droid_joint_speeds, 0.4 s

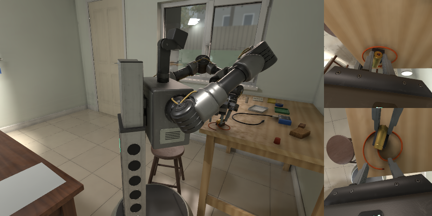R joints 126 0 -111 122 -49 3 -13, 415 34 52, 22 22 -95, 72 -69 0, 56. L joints 116 6 -124 83 -60 52 5, 505 78 39, -37 -12 -92, 30 -95 0, 25. Torso joints 523. Base. Camera -201 -798 459, 28 90 -32, 96 -29 3

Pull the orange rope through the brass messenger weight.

[-0.14, 0.25, -0.05, -0.06, 0.19, 0.09, -1.07, 0.75, 0.00, 0.00, 0.00, 0.00, 0.00, 0.00, 0.00, 1.00, 0.000, 0.000, 0.000, 0.000]
